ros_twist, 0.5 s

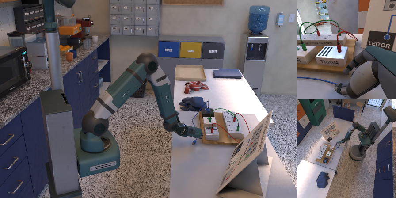R 633 87 48, 44 56 -70, 79 -62 1, 16, tips 15 25 124, 15 68 125, 7 44 74. Base. Camera -195 -1120 855, 38 84 -38, 91 -40 1

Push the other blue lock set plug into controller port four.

twist: {linear: {x: 0.002, y: -0.002, z: -0.039}, angular: {x: -0.01, y: 0.02, z: 0.00}}
gripper: {position: 0.016}
thumb: {thumb_x: 0.000, thumb_y: 0.000, thumb_z: 0.000}
index: {index_x: 0.000, index_y: 0.000, index_z: 0.000}
middle: {middle_x: 0.000, middle_y: 0.000, middle_z: 0.000}
cmd_vel: {linear: {x: 0.000, y: 0.000}, angular: {z: 0.000}}
